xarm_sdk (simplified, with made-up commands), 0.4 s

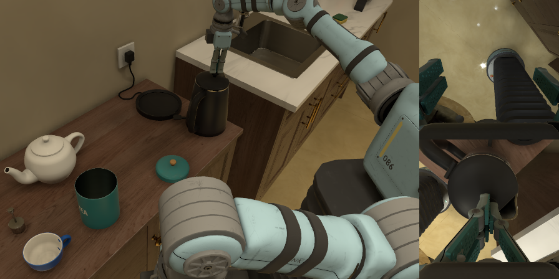R 310 -644 1092, -3 -1 -100, 0 -100 1, 0. L 551 215 1239, 0 0 -100, 0 -100 0, 120. Camera 600 368 1704, -22 -71 -67, -98 18 12
right.set_servo_cartesian([310.2, -644.0, 1092.0, 179.4, 1.4, 0.0])
right.set_gripper_position(0)
left.set_servo_cartesian([550.5, 215.3, 1238.7, 179.8, -0.2, 0.0])
left.set_gripper_position(850)

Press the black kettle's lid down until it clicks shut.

right.set_servo_cartesian([310.3, -645.8, 1105.6, 180.2, 2.2, 0.0])
right.set_gripper_position(283)
left.set_servo_cartesian([551.6, 211.5, 1238.8, 180.0, -0.1, 0.0])
